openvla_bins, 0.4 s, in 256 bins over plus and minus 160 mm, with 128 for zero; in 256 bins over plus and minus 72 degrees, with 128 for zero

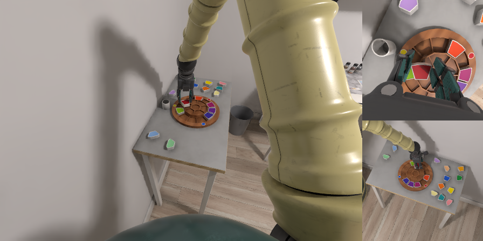R 22 -129 886, -1 57 82, 100 -2 3, 48. Base. Camera 608, 0 -71 -70

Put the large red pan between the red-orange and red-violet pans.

192 111 145 128 173 172 92 128 128 128
